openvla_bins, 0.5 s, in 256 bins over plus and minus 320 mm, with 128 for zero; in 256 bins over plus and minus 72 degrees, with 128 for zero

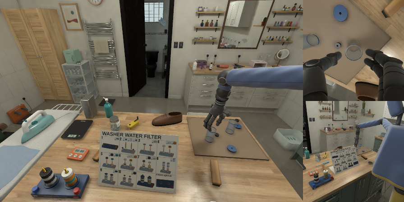R 428 171 956, 0 86 52, -89 24 -40, 67, tips 0 -46 176, 15 44 178, -15 44 178. Base. Camera 781, 0 -86 -51

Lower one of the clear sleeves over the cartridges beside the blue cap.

128 141 136 128 128 128 114 128 128 128 128 128 128 128 128 128 128 128 128
